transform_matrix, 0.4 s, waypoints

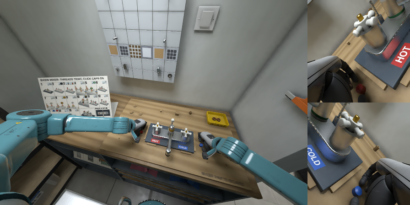R 465 -174 11, 0 0 -100, 97 26 0, 19, tips 17 23 107, 17 71 107, 6 44 74. L 462 180 12, 0 0 -100, -97 26 0, 19, tips 16 -23 106, 17 -71 107, 6 -44 74. Base. Camera 146 20 577, 72 18 -67, 24 -97 0
right matrix: -0.258 0.966 0.001 0.465 0.966 0.258 0.001 -0.174 0.000 0.001 -1.000 0.011; gripper: 0.019; thumb: 0.017 0.023 0.107; index: 0.017 0.071 0.107; middle: 0.006 0.044 0.074
left matrix: -0.259 -0.966 0.004 0.462 -0.966 0.259 0.002 0.180 -0.003 -0.004 -1.000 0.012; gripper: 0.019; thumb: 0.016 -0.023 0.106; index: 0.017 -0.071 0.107; middle: 0.006 -0.044 0.074
base: 0.000 0.000 0.000

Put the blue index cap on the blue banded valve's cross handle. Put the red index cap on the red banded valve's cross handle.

right matrix: -0.266 0.964 0.004 0.465 0.964 0.266 -0.001 -0.174 -0.002 0.003 -1.000 0.012; gripper: 0.012; thumb: 0.017 0.028 0.107; index: 0.017 0.064 0.107; middle: 0.006 0.044 0.075
left matrix: -0.260 -0.966 -0.002 0.462 -0.966 0.260 -0.001 0.180 0.002 0.001 -1.000 0.013; gripper: 0.012; thumb: 0.017 -0.028 0.106; index: 0.017 -0.066 0.107
